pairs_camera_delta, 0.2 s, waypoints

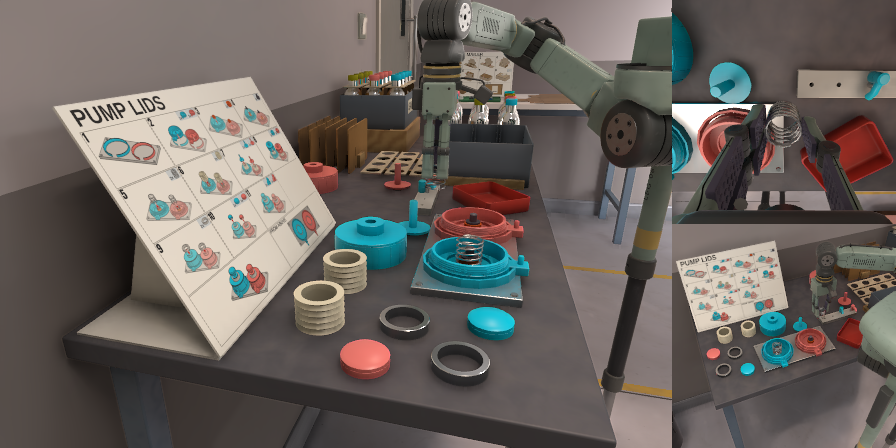R 183 -107 870, 2 93 36, 29 -35 89, 36. Base. Camera 315, -2 -94 -35

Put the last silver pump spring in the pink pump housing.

position x=+23 y=+13 z=-47 rotation rx=-0.6 ry=+0.1 rz=-0.2 grip=-2 | base forward=+0 left=+0 turn_left=+0.0
